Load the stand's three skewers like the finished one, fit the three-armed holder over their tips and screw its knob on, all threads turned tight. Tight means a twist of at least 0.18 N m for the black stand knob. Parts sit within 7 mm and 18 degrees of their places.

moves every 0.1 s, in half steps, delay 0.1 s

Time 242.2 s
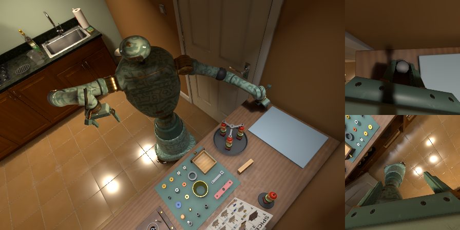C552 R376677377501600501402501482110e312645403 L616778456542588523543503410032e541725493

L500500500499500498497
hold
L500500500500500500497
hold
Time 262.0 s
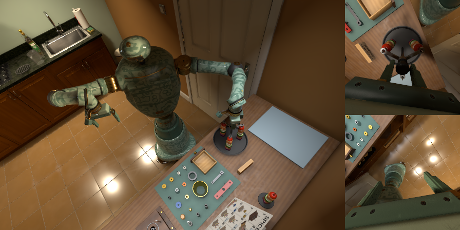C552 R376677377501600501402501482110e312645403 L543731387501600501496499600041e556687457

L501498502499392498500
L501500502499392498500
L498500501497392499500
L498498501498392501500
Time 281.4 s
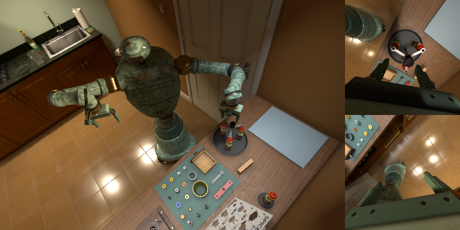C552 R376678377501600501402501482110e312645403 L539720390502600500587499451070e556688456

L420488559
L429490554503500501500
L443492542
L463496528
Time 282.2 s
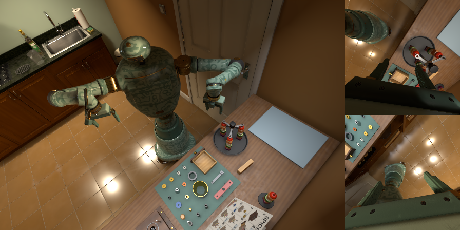C552 R376677377501600501402501482110e312645403 L519716405502600501587499451070e557683461

L498498501
hold
hold
hold
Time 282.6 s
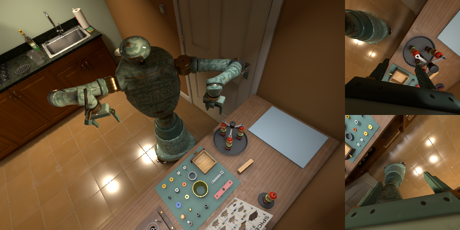C552 R376677377501600501402501482110e312645403 L519716405502600501587499451070e557683461

hold
hold
hold
hold
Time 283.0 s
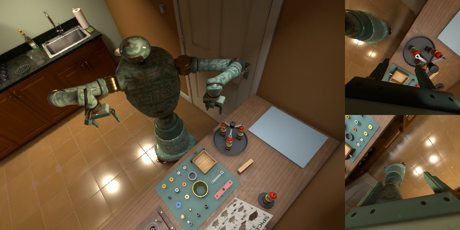C552 R376677377501600501402501482110e312645403 L519716405501600501587499451070e557683461

done
